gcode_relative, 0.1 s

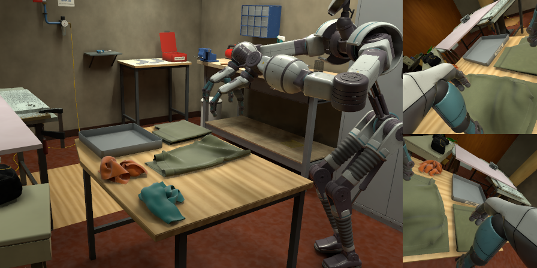R 720 -81 936, 0 0 -100, 100 0 0, 100, tips 21 -2 154, 30 118 155, 6 118 155. L 723 169 934, 1 0 -100, -100 0 -1, 100, tips 21 2 153, 30 -118 154, 5 -118 155. Base. Camera 1064 1818 1372, -13 -94 -31, -99 13 3

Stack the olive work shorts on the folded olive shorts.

M100 (base) 3.4 -16.1 1.2
